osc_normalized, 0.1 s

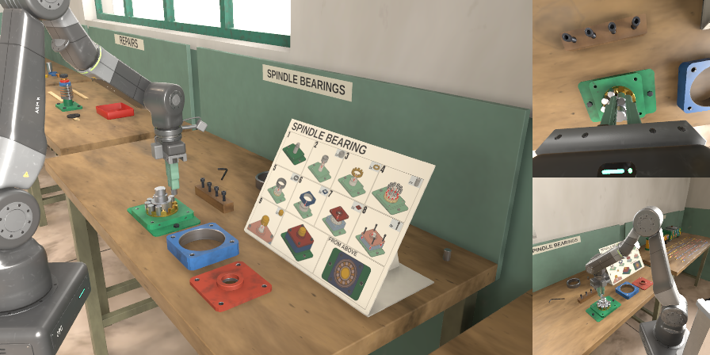R 343 328 92, 1 0 -100, 48 -88 0, 14. Base. Camera 587 -873 576, 0 93 -37, 100 -1 -2

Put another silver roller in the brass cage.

[0.001, 0.003, -0.030, 0.000, 0.000, 0.000, 1.00, 0.000, 0.000, 0.000]
